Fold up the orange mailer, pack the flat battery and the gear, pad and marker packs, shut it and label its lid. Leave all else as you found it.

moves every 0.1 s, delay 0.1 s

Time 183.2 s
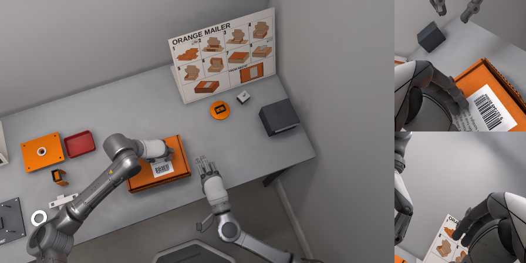C572 R504786314475557578483418555032t515527634i525575635m506575635r489543571e596791221 L464807325500600500404500471032t515474634i526426636m507425635r489456571e389767249

L507495472
Rt500499500 L506504476
L502510488
L500511497
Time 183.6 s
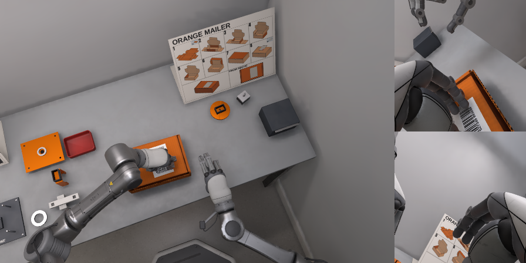C572 R506785315475557578484418555040t514523634i525579635m507579636r489543571e599790221 L466806316500600500404500471031t515473634i526426636m507425635r489456571e387769245

L500508499
L500505499i500499500
hold
hold
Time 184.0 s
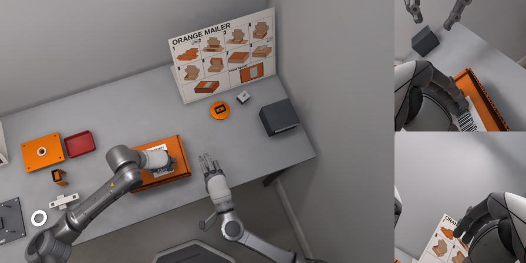C572 R506785315476557578484418555040t514523634i525579635m507579636r489543571e598790221 L466808316500600500404500471031t515474634i526426635m507426635r489456571e387770244

L495485498t500501500i500498500
L488467497t500502500i500496500m500497501
L473464495t499503500m500497500
L459475491t500501500i500499500m500498500
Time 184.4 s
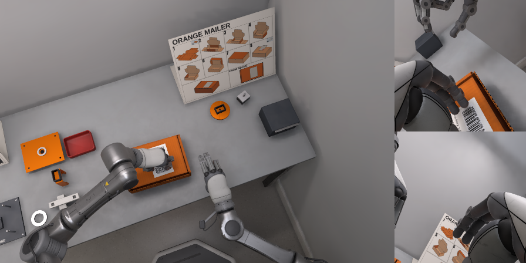C572 R506786315476557578484418555040t514523634i525579635m507579636r489543571e598790221 L463800315500600500404500471035t514475634i526423635m507424635r489456571e385767245

L450483490t499504500i500497500m500496500
L448487490t500502500i500499500m500498500
L448488491t499505500i500495500m500496500
L448488491t500501500i500499500m500499500
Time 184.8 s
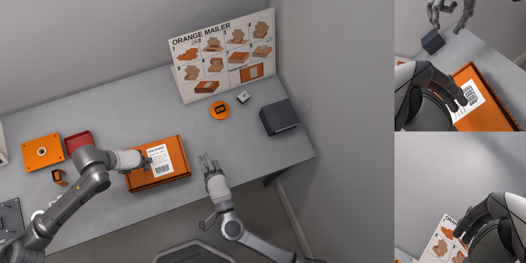C572 R505786315476557578483418555040t514523634i525579635m507579636r489543571e599790221 L443794311500600501404500471041t514478634i526421635m507420635r489456571e371762238

R500499499 L448488490t499504500i500496500m500496500
L450489490t500501500i500499500m500499500
R500499499 L460491492t499504500i500496500m500496500
L472493495t499504500i500496500m500496500
